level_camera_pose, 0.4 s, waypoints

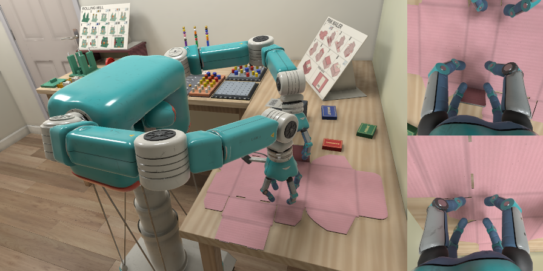R 147 565 586, 7 100 0, 93 -7 37, 48, tips 0 -31 123, 30 0 123, 0 31 123, -30 0 123. L 217 541 721, 2 94 -35, -86 -16 -48, 50, tips 0 32 123, 31 0 123, 0 -31 123, -32 0 124. Base. Camera 609, -6 52 85, 99 11 0
R537641397507600500593493537048t500500500i500500500m500500500r500500500 L554635430502594465414484452050t500500500i500500500m500500500r500500500 B500500500

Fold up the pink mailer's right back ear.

R538639380540591505590459513049t500499500i501500501m500501500r499500501 L549644427486592464411473464050
